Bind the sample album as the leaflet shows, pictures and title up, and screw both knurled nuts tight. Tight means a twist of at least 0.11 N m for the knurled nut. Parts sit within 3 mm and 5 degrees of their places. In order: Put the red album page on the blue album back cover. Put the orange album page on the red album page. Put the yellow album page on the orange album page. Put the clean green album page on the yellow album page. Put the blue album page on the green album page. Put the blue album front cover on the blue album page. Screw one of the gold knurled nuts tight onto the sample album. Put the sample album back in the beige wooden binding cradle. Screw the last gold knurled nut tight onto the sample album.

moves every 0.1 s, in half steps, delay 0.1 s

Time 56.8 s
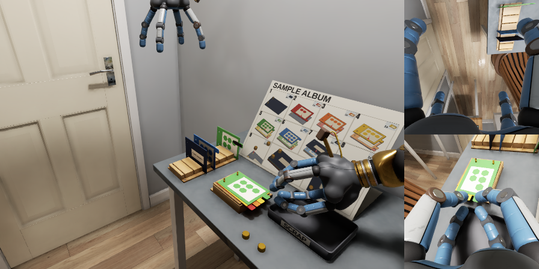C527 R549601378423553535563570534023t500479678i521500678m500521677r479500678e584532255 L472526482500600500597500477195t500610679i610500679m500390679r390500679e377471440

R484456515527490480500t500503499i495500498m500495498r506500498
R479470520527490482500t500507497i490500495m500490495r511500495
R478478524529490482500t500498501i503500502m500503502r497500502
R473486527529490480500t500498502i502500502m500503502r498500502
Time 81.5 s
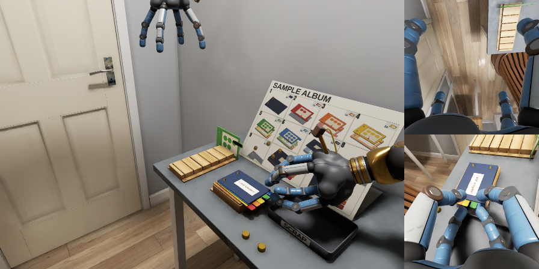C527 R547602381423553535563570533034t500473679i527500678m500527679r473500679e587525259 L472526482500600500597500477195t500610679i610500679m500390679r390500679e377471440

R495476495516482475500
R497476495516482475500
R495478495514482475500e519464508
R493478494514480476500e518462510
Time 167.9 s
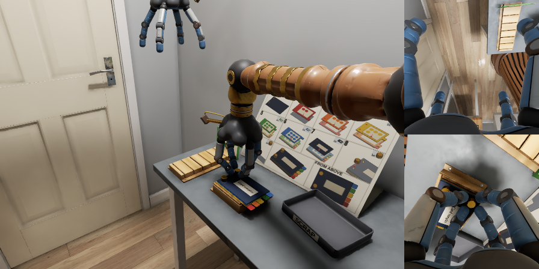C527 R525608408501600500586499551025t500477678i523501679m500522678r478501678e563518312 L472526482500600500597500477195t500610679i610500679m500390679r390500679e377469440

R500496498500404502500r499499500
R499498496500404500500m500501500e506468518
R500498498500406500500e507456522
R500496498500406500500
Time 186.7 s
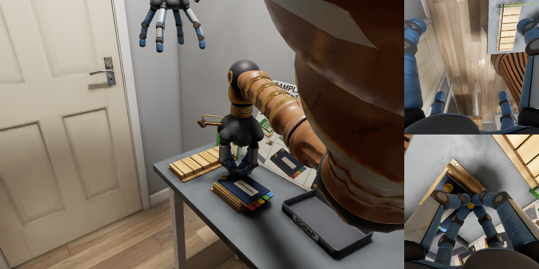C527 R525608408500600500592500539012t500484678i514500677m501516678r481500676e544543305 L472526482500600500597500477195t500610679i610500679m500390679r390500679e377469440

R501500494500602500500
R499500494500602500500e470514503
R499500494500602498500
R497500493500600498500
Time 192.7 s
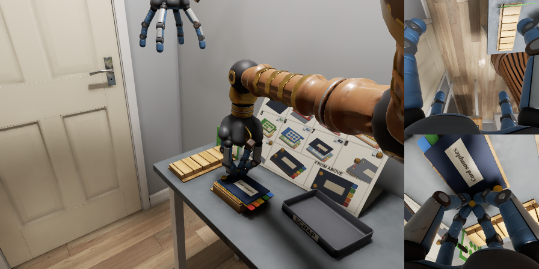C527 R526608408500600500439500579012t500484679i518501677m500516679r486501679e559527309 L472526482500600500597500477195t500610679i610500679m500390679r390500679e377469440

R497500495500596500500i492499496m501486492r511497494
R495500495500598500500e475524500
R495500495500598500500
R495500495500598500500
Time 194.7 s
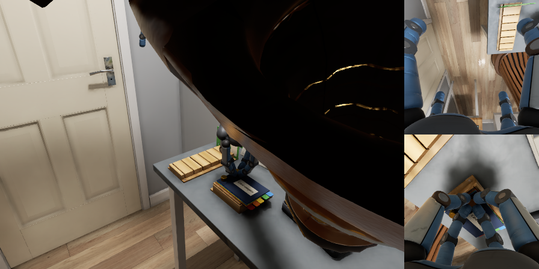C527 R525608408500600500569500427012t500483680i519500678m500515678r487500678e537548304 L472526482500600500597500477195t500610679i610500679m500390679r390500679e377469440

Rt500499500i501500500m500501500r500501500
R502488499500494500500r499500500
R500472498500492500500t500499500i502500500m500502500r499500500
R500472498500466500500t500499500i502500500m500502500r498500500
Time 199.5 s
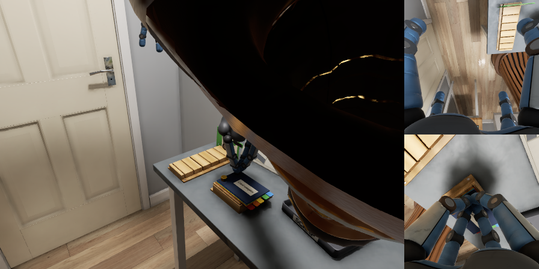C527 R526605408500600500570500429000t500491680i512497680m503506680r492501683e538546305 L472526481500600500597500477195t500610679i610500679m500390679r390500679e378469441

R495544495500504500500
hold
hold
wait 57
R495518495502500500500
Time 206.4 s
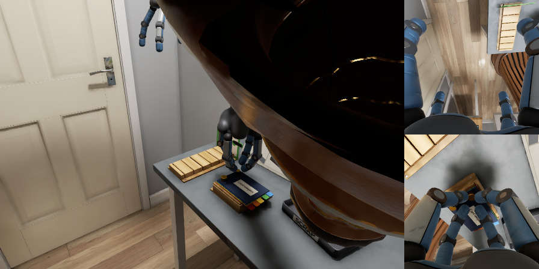C527 R525602408500600500575500434026t500477679i522500678m500522680r478500679e538547305 L472526482500600500597500477195t500610679i610500679m500390679r390500679e377469440

hold
Rm500501500
hold
R496498493500492500500t500496500i504500500m500505500r496500500
R489496487500476500500
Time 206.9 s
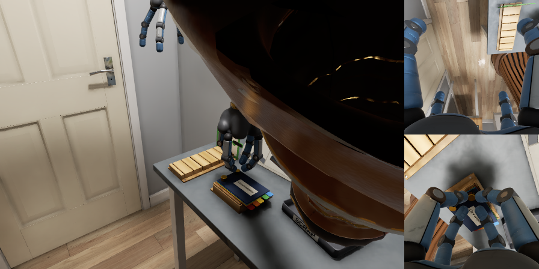C527 R525602408500600500576499435027t500477679i523500678m500523679r477500679e538547305 L472526482500600500597500477195t500610679i610500679m500390679r390500679e377469440

R483494484500466500500r496500500
R481494483500466500500e511498496
R480496481500466500500e511496496
R482496481500466500500
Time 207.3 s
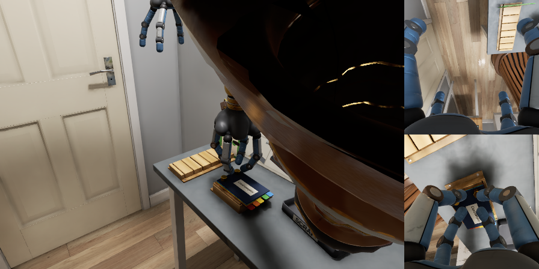C527 R522602405501600500589499455035t500473679i527500678m500527679r473500679e540548302 L472526482500600500597500477195t500610679i610500679m500390679r390500679e377469440

R481498483500466502500
R481500483500466502500
R481502483500464500500
R482502481500464500500
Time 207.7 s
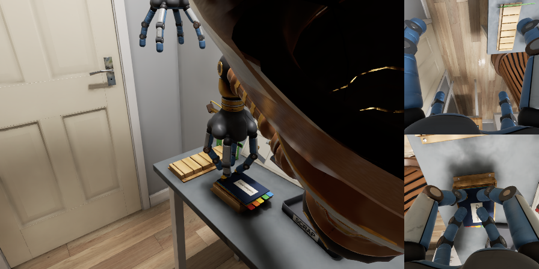C527 R517601401500600500598500481035t500473679i527500678m500527679r473500679e541548300 L472526482500600500597500477195t500610679i610500679m500390679r390500679e377469440

R485500484500474500500
hold
R499500498498498501500
hold
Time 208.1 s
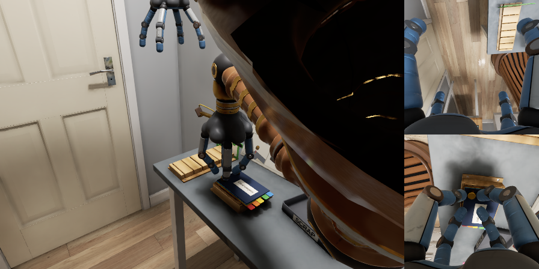C527 R515602399501600500600499496035t500473679i527500678m500527679r473500679e541549299 L472526482500600500597500477195t500610679i610500679m500390679r390500679e377469440

R499500498500500500500
hold
R499500496t500504500i498500500m500497500r503500500
R498512500t500503499i498500499m500497499r502500499
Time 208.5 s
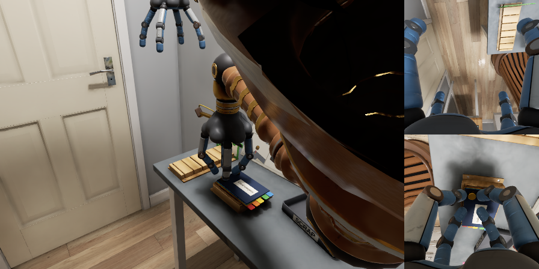C527 R515602399500600500600500496035t500473679i527500678m500527679r473500679e541549300 L472526482500600500597500477195t500610679i610500679m500390679r390500679e377469440

R497524503t500505497i493500497m500493497r507500497e498496508
R498528501t500501500i500500501m499500500r500500501e499498506
R500522498t500502499i498500499m500497499r503500499e498500501
R499510496502504500500t500499502i502500502m500501502r499500502
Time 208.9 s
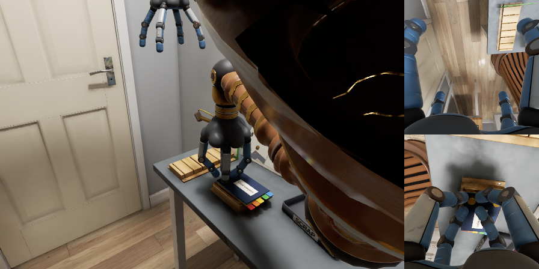C527 R514607400500600499600500496026t500477678i523500678m500523678r476500678e541549300 L472526482500600500597500477195t500610679i610500679m500390679r390500679e377469440

R499500496502512500500t500503501i497500501m500498501r504500501
R499498498500540500500t500503501m500497501r503500501
R499500498500568500500t500505500i495500500m500495500r505500500
R499500498500578498500t500505500i495500500m500495500r506500500e475512502
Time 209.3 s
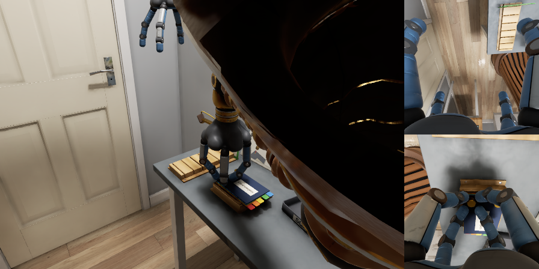C527 R514608400500600499597500474021t500480679i521500679m500521679r479500679e537552299 L472526482500600500597500477195t500610679i610500679m500390679r390500679e377469440

R499500498500580498500t500505500i495500500m500495500r505500500
R500500498500582498500t500505500i495500500m500495500r502500500
R501500496502576500500t500502499i498500499m500499499r502499499
R501502496502546500500t500505497i495501497m499494497r506499497e489504502
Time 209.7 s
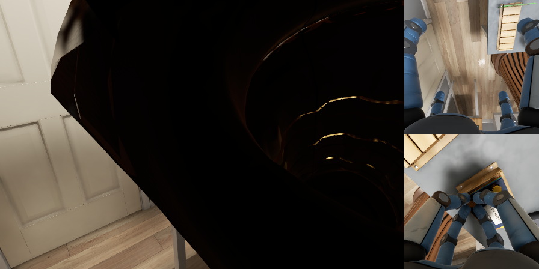C527 R514608400500600500564500423015t500483680i517499680m501518680r483501680e531555298 L472526482500600500597500477195t500610679i610500679m500390679r390500679e377469440

R499502496500516498500t500508495i491502495m498490494r511498494
Rt500510494i488502493m498488493r513498493
R500500498t500509495i489503494
Rt500507496i492502495m498492495r509498495
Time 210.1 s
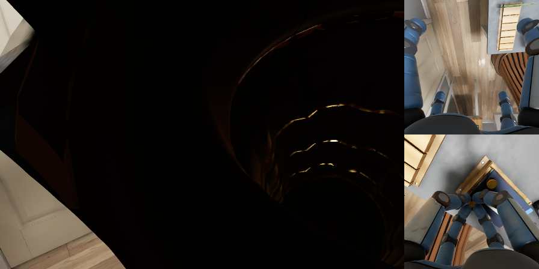C527 R514608400500600500552500415012t500485679i516499678m501516678r484502678e531555298 L472526482500600500597500477195t500610679i610500679m500390679r390500679e377469440

R501498496500496500500t500502499i497501499m500497499r503499499
R501498496500492500500t500499500i501500500m500501500r499500500
R500492498500488500500t500498500i502500500m500501500r498500500
R500484498500482500500t500498500i502500500m500502500r498500500
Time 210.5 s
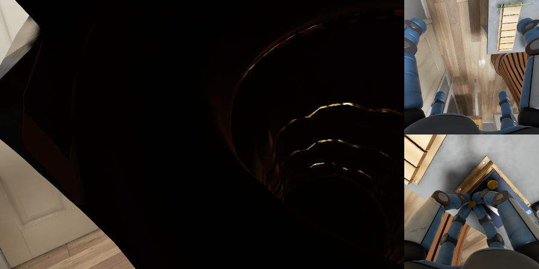C527 R515607400500600500557500418016t500483679i518499679m501518679r483502679e532555298 L472526482500600500597500477195t500610679i610500679m500390679r390500679e377469440

R499474496500474500500t500498500i503500500m500502500r498500500
R499468494500468500500t500494500i506500500m500506500r495500500
R500472492500468500500t500491500i509501500m500509500r491499500
R500480492500472500500i507501500m499507500
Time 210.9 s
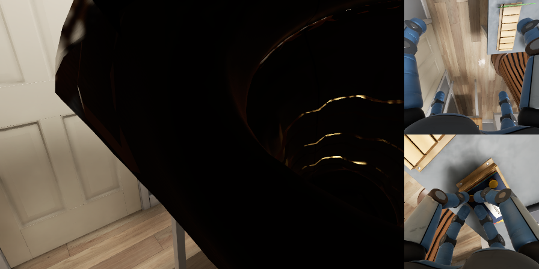C527 R515602399501600500574500433027t500477679i523499678m501523678r478501679e534553299 L472526482500600500597500477195t500610679i610500679m500390679r390500679e377469440

R499490494500484500500
Rr498499500
hold
hold
R499464498503492495500t500495499i505501500m500505500r494500500e514486511
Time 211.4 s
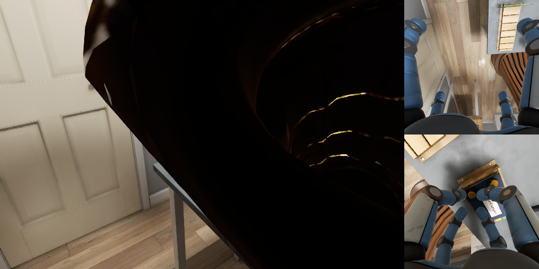C527 R515601399501600500579500438035t500473679i527499679m500527679r473500679e535553299 L472526482500600500597500477195t500610679i610500679m500390679r390500679e377469440

R497430495504482491500t500498499i502501500m500503500r497500500
R497418487505476487500t500493499i507500500m500507500r493500500
R493420476506474485500t500497500i503500500m500503500r497500500
R491418467506474485500t500493500i508500500m500508500r492500500e548468507
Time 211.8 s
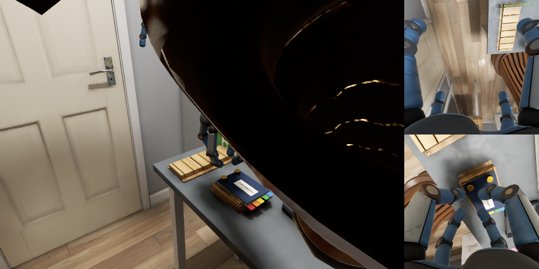C527 R514586398508600505586495450045t500467678i532500678m500532679r468500678e539550300 L472526482500600500597500477195t500610679i610500679m500390679r390500679e377469440

R488418462506474485500t500497500i504500500m500504500r496500500e584438511
R491420459506472485500t500493500i508500500m500508500r492500500e593420513
R493428459503474486500t500489500i511500500m500511500r489500500e581420515
R496458472502484492500t500485500i516500500m500516500r484500500e546448513
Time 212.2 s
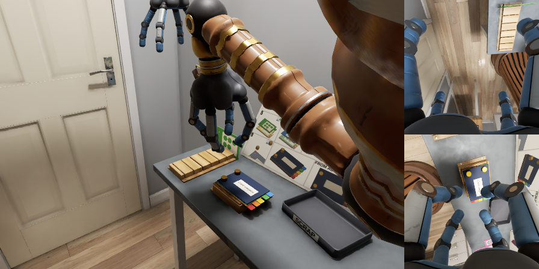C527 R512569390519597513594486469059t500461678i539500678m500539678r461500678e557536301 L472526482500600500597500477195t500610679i610500679m500390679r390500679e377469440

R496486489t500483500i518500500m500518500r482500500
Rt500483500i518500500m500518500r482500500
Rt500483500i518500500m500518500r482500500
Rt500483500i518500500m500518500r482500500
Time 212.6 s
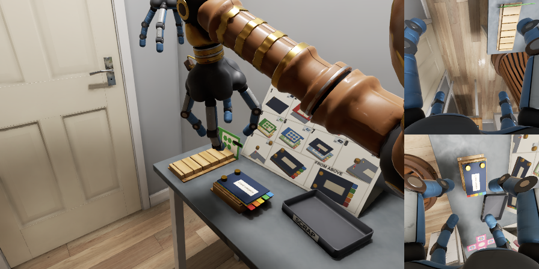C527 R512565388520597515595484473101t500439679i560500679m500560679r440500679e559534302 L472526482500600500597500477195t500610679i610500679m500390679r390500679e377469440

Rt500482500i519500500m500519500r481500500
Rt500482500i519500500m500519500r481500500
Rt500483500i518500500m500518500r482500500
Rt500483500i518500500m500518500r482500500
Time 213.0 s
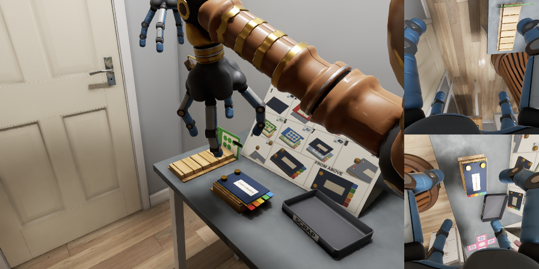C527 R512565388520597514595485473148t500416679i583500679m500583679r417500679e559534302 L472526482500600500597500477195t500610679i610500679m500390679r390500679e377469440

Rt500486501i518500500m500518500r482500500
Rt500486501i518500500m500518500r482500500
Rt500490501
Rt500493500
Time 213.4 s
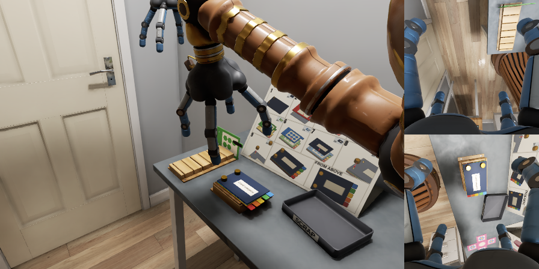C527 R512565388520597514595485473191t500396680i607500679m500607679r393500679e559534302 L472526482500600500597500477195t500610679i610500679m500390679r390500679e377469440

Rt500494499m500501500r499500500
Rt500497499
hold
Rt500501500
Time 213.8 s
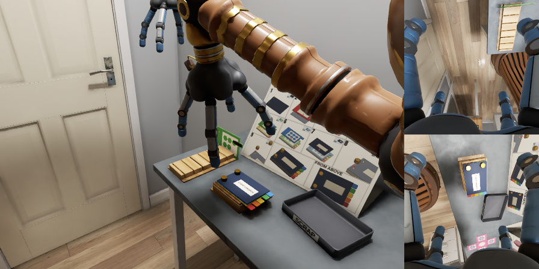C527 R512565388520597514595485473196t500389679i610500679m500610679r390500679e559534302 L472526482500600500597500477195t500610679i610500679m500390679r390500679e377469440

hold
hold
hold
hold
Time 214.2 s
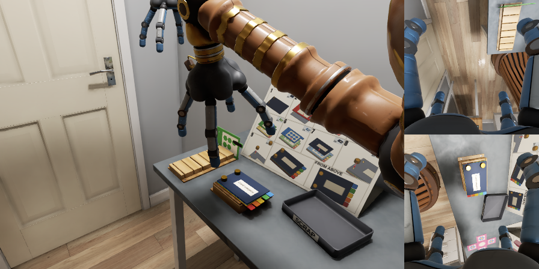C527 R512565388520597514595485473196t500390679i610500679m500610679r390500679e559534302 L472526482500600500597500477195t500610679i610500679m500390679r390500679e377469440

hold
hold
hold
hold
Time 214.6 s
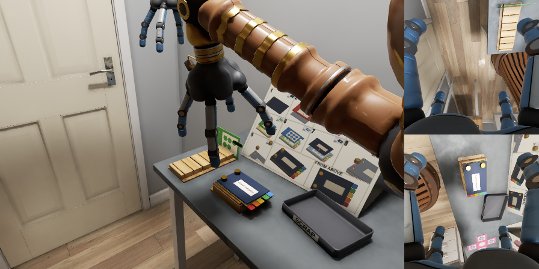C527 R512565388520597514595485473196t500390679i610500679m500610679r390500679e559534302 L472526482500600500597500477195t500610679i610500679m500390679r390500679e377469440

done
